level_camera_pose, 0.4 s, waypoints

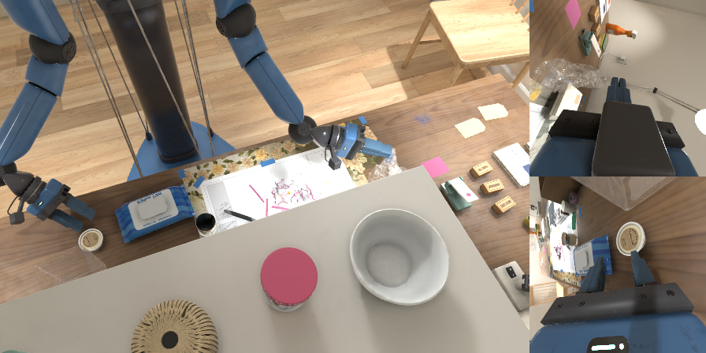R -447 955 386, 70 66 -28, -71 60 -37, 46. L 336 851 543, 97 11 -21, 10 -99 -3, 1. Camera 1016, 2 88 48, 100 -2 0
R388739347570566472429560463046 L584713386597511479510401497001

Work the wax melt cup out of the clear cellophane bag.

R390739347565575484445531422046 L590716388597513478513401497000
